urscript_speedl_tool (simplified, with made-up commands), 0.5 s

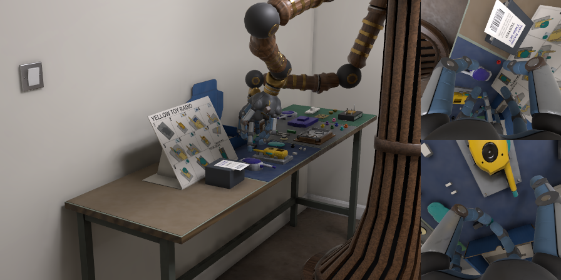R 187 735 2461, 0 100 0, -98 0 22, 6, tips 0 -13 163, 116 0 177, 0 12 163, -132 0 166. L 164 615 2157, -34 94 9, -72 -20 -67, 80, tips 0 50 179, 50 0 179, 0 -50 179, -50 0 179. Base. Camera 783, 0 28 96, 100 1 0

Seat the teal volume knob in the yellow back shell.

right: speedl(in_tool([0.007, -0.036, -0.033, 0.00, 0.00, 0.69]), a=5)
right: rq_move(254)
right: set_thumb([0.000, 0.000, 0.000])
right: set_index([0.000, 0.000, 0.000])
right: set_middle([0.000, 0.000, 0.000])
right: set_ring([0.000, 0.000, 0.000])
left: speedl(in_tool([0.000, 0.000, 0.000, 0.00, 0.00, 0.00]), a=5)
left: rq_move(151)
left: set_thumb([0.000, 0.000, 0.000])
left: set_index([0.000, 0.000, 0.000])
left: set_middle([0.000, 0.000, 0.000])
left: set_ring([0.000, 0.000, 0.000])
set_base([0.000, 0.000, 0.000])
